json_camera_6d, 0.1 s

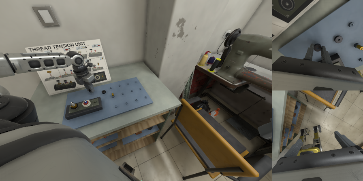R 287 93 139, 0 71 70, 87 35 -35, 110. L -293 -6 585, 0 71 71, 92 28 -28, 25. Base. Head 30 45. Camera 459, 0 -71 -71
{"right": {"position": [0.287, 0.093, 0.139], "rotation": [0.498, -0.611, 0.615, 0.867, 0.351, -0.353], "gripper": 0.110}, "left": {"position": [-0.293, -0.006, 0.585], "rotation": [0.393, -0.651, 0.649, 0.919, 0.279, -0.277], "gripper": 0.025}, "base": [0.000, 0.000, 0.000], "head": [0.521, 0.783]}

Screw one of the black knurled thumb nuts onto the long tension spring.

{"right": {"position": [0.287, 0.093, 0.139], "rotation": [0.498, -0.612, 0.615, 0.867, 0.351, -0.353], "gripper": 0.110}, "left": {"position": [-0.299, -0.002, 0.552], "rotation": [-0.058, -0.701, 0.711, 0.998, -0.041, 0.042], "gripper": 0.012}, "base": [0.000, 0.000, 0.000], "head": [0.521, 0.783]}
